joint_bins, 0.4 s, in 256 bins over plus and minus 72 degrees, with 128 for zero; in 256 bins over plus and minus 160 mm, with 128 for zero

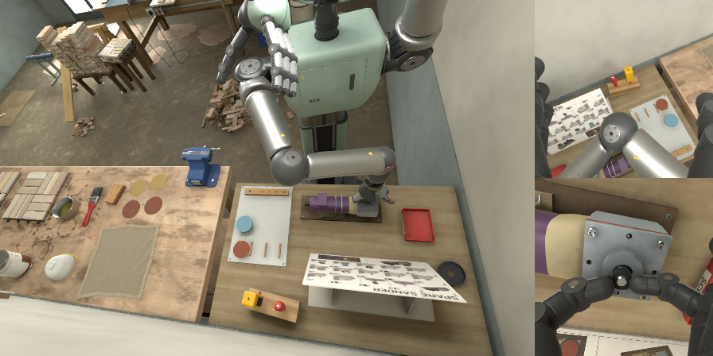R joints 89 -8 -111 97 -69 -4 100, 366 104 88, 0 1 -100, -8 100 1, 11, tips 0 -17 129, 23 78 145, 0 12 131, -23 84 143. L joints 163 -1 -82 80 -78 24 -120, 388 -186 775, 69 -39 -61, -58 -80 -15, 126, tips 0 76 145, 23 -74 147, 0 -74 147, -23 -74 147. Torso joints 862. Base. Camera 778 -112 1087, -50 -15 -85, 5 98 -21

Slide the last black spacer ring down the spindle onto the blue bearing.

127 128 127 127 129 127 127 0 128 128 128 128 128 128 128 128 128 128 128 128 128 128 128 128 128 128 128 255 128 128 128 128 128 128 128 128 128 128 128 128 128 128 128 128
